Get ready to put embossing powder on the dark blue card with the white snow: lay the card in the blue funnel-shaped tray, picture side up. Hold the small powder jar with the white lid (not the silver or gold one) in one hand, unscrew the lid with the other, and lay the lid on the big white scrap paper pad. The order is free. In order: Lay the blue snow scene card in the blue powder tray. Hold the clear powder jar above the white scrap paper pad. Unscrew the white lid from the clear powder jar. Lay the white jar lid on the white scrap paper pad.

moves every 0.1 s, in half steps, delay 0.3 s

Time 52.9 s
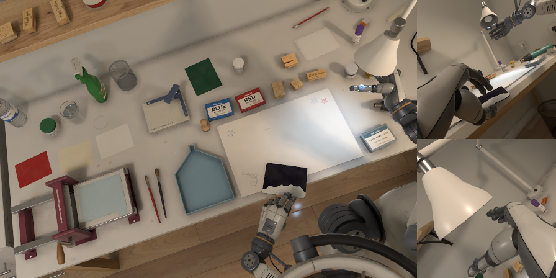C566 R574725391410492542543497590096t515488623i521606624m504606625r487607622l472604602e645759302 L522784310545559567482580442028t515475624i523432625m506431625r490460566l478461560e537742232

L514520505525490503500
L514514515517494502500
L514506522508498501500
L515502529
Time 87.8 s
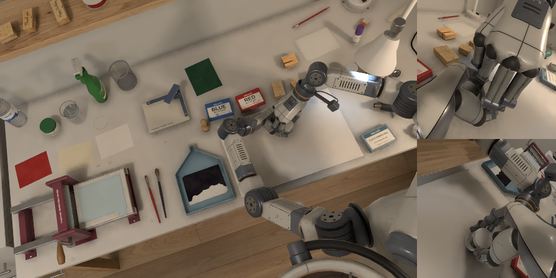C566 R525778377500600500416500446042t515516624i524573626m506574625r490543556l478542551e604729368 L525785377577556469463500407035t516479624i524430625m507428626r490457556l478458550e499760308

R498496497m500507501r500500503l500500502
R498492497500506500500m500507501r500500502
R496492498500534500500r500500502l500500502
R497496500500564500500r500500502
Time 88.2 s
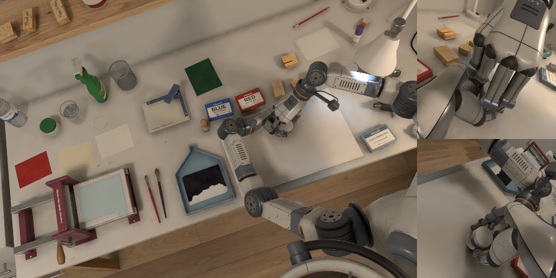C566 R525778378500600500416500446048t515515624i524578626m506577625r490541562l478540555e604729368 L524785377577556469463500407035t515479624i524430625m507428626r490457556l478458550e499760308

R498498501501576502500r500500502l500500502e553478520
R497498502501576502500
R496498501500576503500m498505500r500499501e523486507
R499498498498576501500m498503500l501500501e509520498
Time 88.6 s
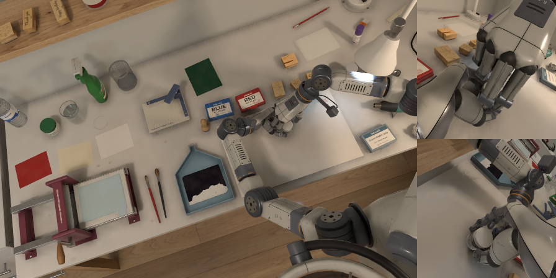C566 R525777377501600500406501467049t515515624i524579626m508579625r490541564l478540557e610728370 L524785378577556469463500407035t515479624i524430625m507428626r490457556l478458550e499760308

R500498500500580500500m499498500
R498500501500584500500m500495500 Lt500485497
R498500501500582500500i500499500l500499501
R500508503500554500500t500505500i500498500m500500499l500499500
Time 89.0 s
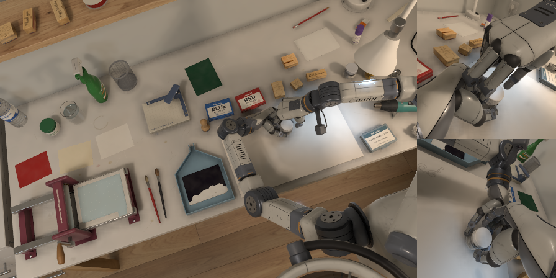C566 R525777377500600500402500522052t515515624i524579626m506584625r490540566l478540559e616727372 L524785377577556469462500407035t515479624i524430625m507428626r490457556l478458550e499760308

R500514503t500501500i500499500m500499500
Rm499499500
Rt500498500i500501500
R504508505499502498500
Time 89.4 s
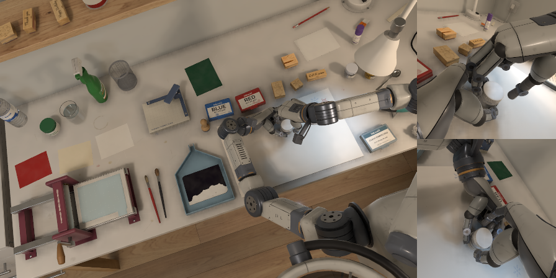C566 R524777376499600500427500568048t515515624i524578626m507579625r490540566l479539560e611728370 L525785377577556469462500407035t515479624i524430625m507428626r490457556l478458550e499760308

Rt500505500i500494500m499495500
Rt500505500i500494500
Rt500505500m499495500
Rt500504500i500494500m499500500
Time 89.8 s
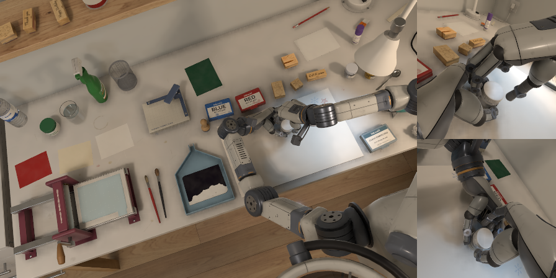C566 R524778377499600501428499569047t515516624i524578626m507577625r490540566l479539559e611729370 L525785377577555468462499407035t516479624i524430625m507428626r490457556l478458550e499760309

Rt500504500i500494500
Rt500500499i500499500m499500500
Rt500505499i499498499m499497500
Rt501511498i499495498m499494499r500500497l500501498
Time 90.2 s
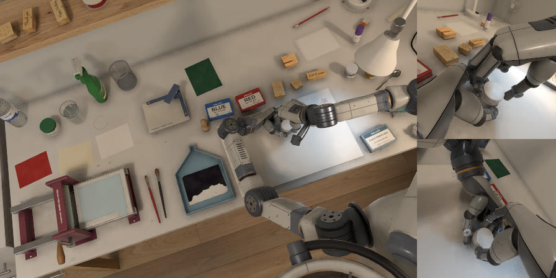C566 R524778377499600501428499569037t515520625i524572626m507574625r490540566l479539559e611729370 L525785377577556468462499407035t515479624i524430625m507428626r490457556l478458550e499760309

R502504503499494498500t501515497i499492498m499493498l501500497
R502504503499462498500m499493498r500500497l501501497
R504504502499428498500m499493498r500500497l501501498
R503502500497418500500i499492498r500500497l501500498e526478511
R501502502497422500500t498513497r500500497l500500498e514462509
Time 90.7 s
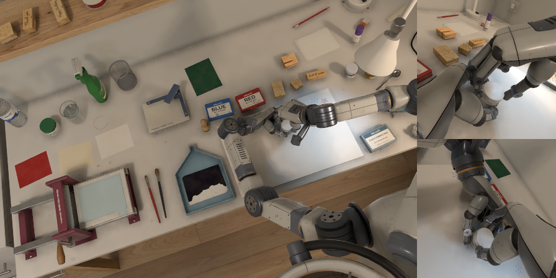C566 R524778377500600501427499568034t515522624i524570625m507572625r490540564l479539558e611729370 L525785377577556468462500407035t516479624i524430625m507428626r490457556l478458550e499760308

R501502502498426501500r500500497l500500498
R501502504500428500500
R500502503500430500500r500501498l500501498
R500502503498424501500
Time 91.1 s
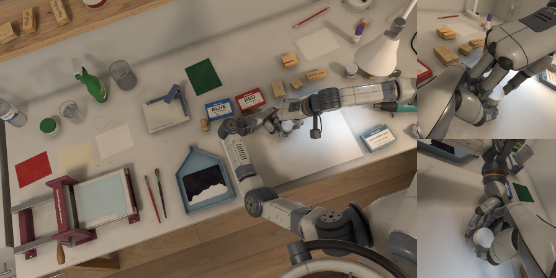C566 R525778377501600500401501514033t516523624i524570625m506572625r490540560l479540554e616724372 L525785377577556469463500407035t516479624i524430625m507428626r490457556l478458550e499761308

R498502501498416501500
R497502500501428502500t499507499i499496499m501497499
R497502500501460502500t500501500i500499500m500499500r500499501l500500501
Rt500498500i500502500m499502500
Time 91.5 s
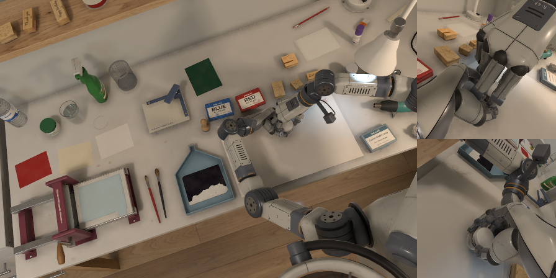C566 R525778377501600500408500462033t517522624i524570625m505571625r491541558l479541552e607728369 L524785377577556470463501407035t516478624i524429625m507428626r490457556l478458550e499761308

Rt500497500i500505500m499505500
Rt499496500i500505500m500505500
hold
R498500501t500499500m500505501
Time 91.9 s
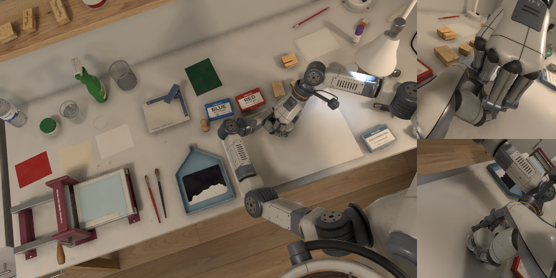C566 R525778377500600500420500440036t517520624i524571625m505572625r491540559l479541553e602728367 L525785377577556469463500407035t516478624i524429625m507428626r490457556l478458550e499761308

Rm500506501
hold
R497500500m499506501
R497496500t499498500i500502500m500508501r500500502l500499502
R497490500i500503500m501509501r500500503l501498503
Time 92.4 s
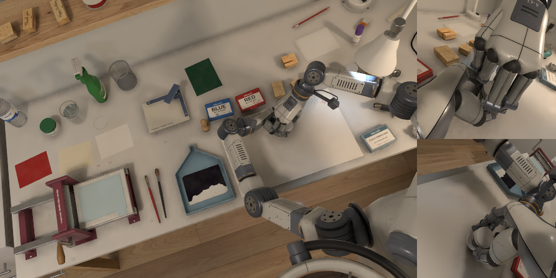C566 R525778377500600500420500440043t517517624i524575625m505575625r491540559l478541553e602728367 L524785377577556469463500407035t516478624i524429625m507428626r490457556l478458550e499761308

R497486500500516500500m501509501e517488509
R497492500500550500500t499499500m501508500r500500502l501499503e553488520
R498498501500574500500m501506500r500500502l500500502
R498500501500578503500l500500502
R498500504501576502500m498503501r500500502l500500502
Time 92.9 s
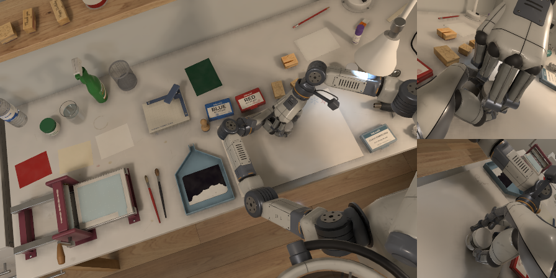C566 R525777377501600500412501453049t516516624i524578625m507581625r491539562l479539556e607726370 L524785377577556469463500407035t515479624i524430625m507428626r490457556l478458550e499761308

R498500504500574500500m497504501e520478507
R497500502500574500500m498503501r499500502e507510500
R498500501500576500500m499498500e498538494
R500500503500584500500m500495499r500501501
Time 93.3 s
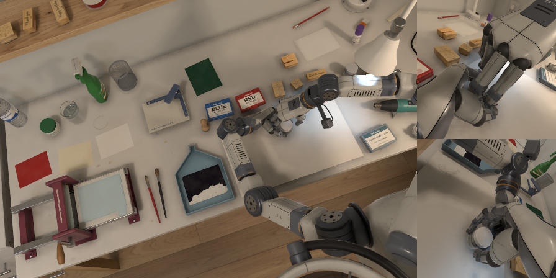C566 R525777377500600500400500506051t515515624i524578625m507583626r491539564l479539559e616722372 L524785377577555468462500407035t515479624i524430625m507428626r490457556l478458550e499760309

R498500501500588500500r500501501
R500504503501560502500t500504500i500498500m500499499r500501500
R500514503500524500500t499500500i500500501m499499500
Lt501485497i500506499m499509498
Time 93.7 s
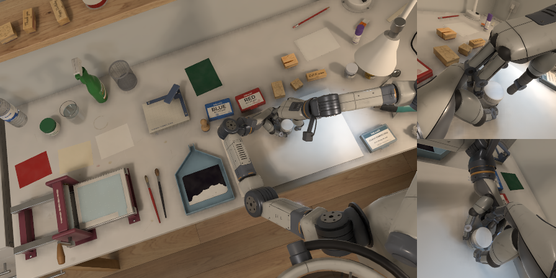C566 R525777377500600500421500561049t515515624i524578625m507579625r490540566l479539559e612728371 L524785377577556469462500407035t515479624i524430625m507428626r490457556l478458550e499761308

R504510505t500498500i500501500m498499501
Rt500499500
Rt500504500i500494499m499496500
Rt500505500i500495500m499495500
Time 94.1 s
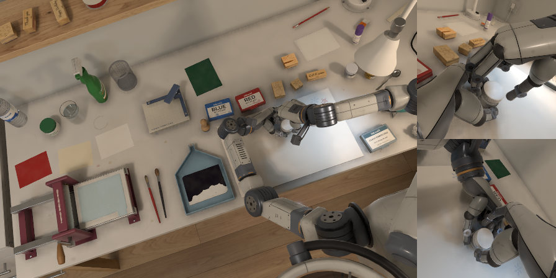C566 R524777377499600500428499569047t515516624i524578626m507578625r490540566l479539559e611729370 L525785377577556468462499407035t516479624i524430625m507428626r490457556l478458550e499760309

Ri500495500m499495500
Rt500504500i500496500m499495500
Rt500504500i500495500m499500500
Rt500504500
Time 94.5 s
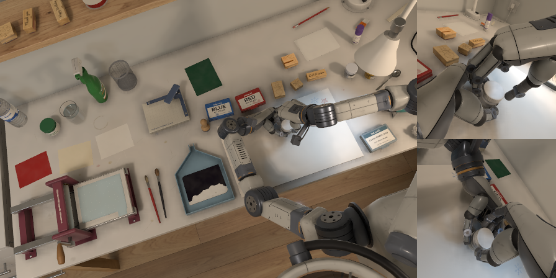C566 R524778377500600501428499569040t515519624i524574625m507574625r490540566l479539559e611729370 L525785377577556468462500407035t516479624i524430625m507428626r490457556l478458550e499761309

Rt500500499i500501500m500499500
Rt500505499i499498499m500496499
Rt501510498i499495499m499493498r500500497l500501498
Rt501514498i499493499m499492498l501500497
R502504503500496500500r500500497l501500497 Lt499485497i499507499
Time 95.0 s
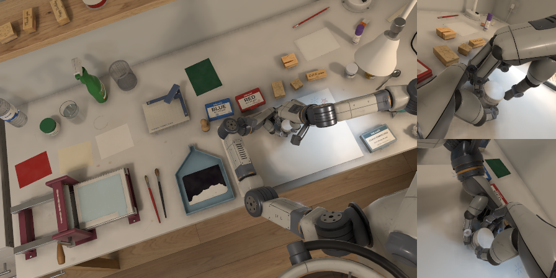C566 R524778377500600500428500569037t515521624i524571625m507574626r490540566l479539559e611729370 L525785377577556469462500407035t516479624i524430625m507428626r490457556l478458550e499761308

R502504503499466498500t501514497i499493499m499492498r500500497l501500498
R502504503499430498500r500500497l500500498
R502502503499416498500t499514497l500500498
R502502503498418501500t498513497r500500497l500500498e516490505
